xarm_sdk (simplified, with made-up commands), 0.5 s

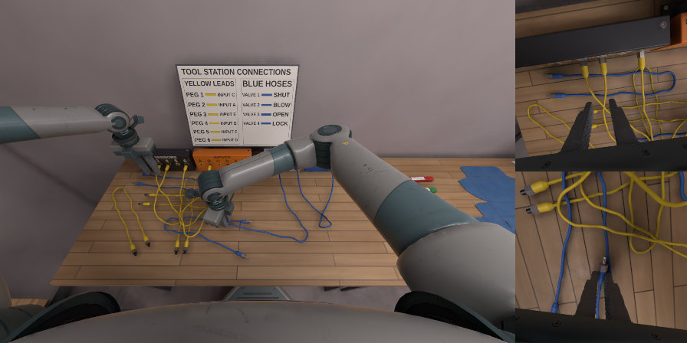R 401 126 33, 0 0 -100, 95 -31 0, 13. L 586 437 117, 0 0 -100, 0 -100 0, 30. Base. Head 0 52. Camera 132 3 702, 61 0 -79, 0 -100 0
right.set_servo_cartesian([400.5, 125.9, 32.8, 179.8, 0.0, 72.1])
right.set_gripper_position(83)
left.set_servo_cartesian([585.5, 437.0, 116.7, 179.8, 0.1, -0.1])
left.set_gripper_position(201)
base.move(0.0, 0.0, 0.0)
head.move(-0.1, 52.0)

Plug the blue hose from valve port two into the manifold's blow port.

right.set_servo_cartesian([430.5, 36.9, 132.7, 180.0, 0.0, 59.2])
right.set_gripper_position(2)
left.set_servo_cartesian([585.3, 436.9, 116.9, 179.8, 0.0, -0.1])
base.move(0.2, 0.0, 0.0)
